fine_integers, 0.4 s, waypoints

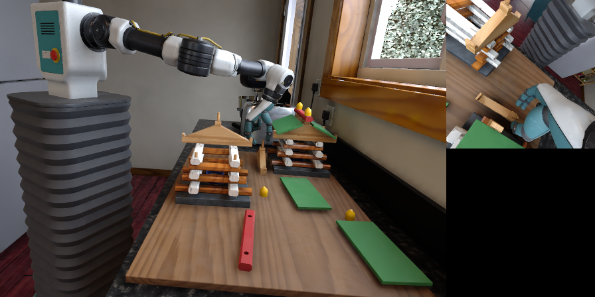R 274 -635 114, 14 -24 -96, -48 83 -28, 32, tips 15 23 124, 23 70 126, 7 71 126, -10 40 66, -22 39 59. Base. Camera -664 -1051 366, 82 50 -28, 53 -84 6
27442,-63454,11368,-7902,29327,-4144,3213,1493,2342,12427,2347,7042,12554,686,7069,12573,-979,4035,6595,-2164,3859,5908,0,0,0

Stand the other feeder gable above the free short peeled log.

27797,-63741,6019,-7909,29350,-4143,3204,1482,2354,12427,2351,7077,12552,683,7064,12577,-989,4025,6568,-2141,3856,5905,10,6,4
